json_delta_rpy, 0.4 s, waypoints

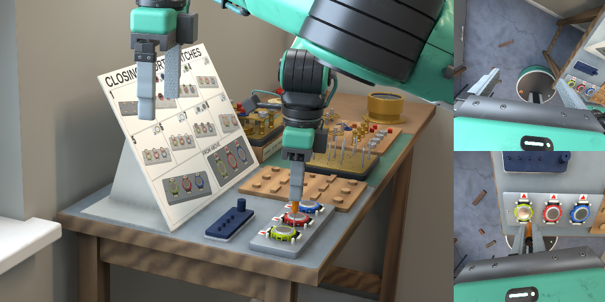R 465 -64 95, 0 0 -100, -1 -100 0, 11. L 629 217 309, 0 0 -100, 0 -100 0, 110. Base. Camera 373 1141 545, 17 -94 -30, -98 -19 4

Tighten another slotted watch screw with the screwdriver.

{"right": {"position": {"x": -0.3, "y": -0.8, "z": 0.5}, "rotation": {"roll": 0.2, "pitch": 0.1, "yaw": 47.8}, "grip": 0.00}, "left": {"position": {"x": 0.5, "y": 0.0, "z": -0.1}}, "base": {"forward": 0.7, "left": 0.4, "turn_left": 0.0}}
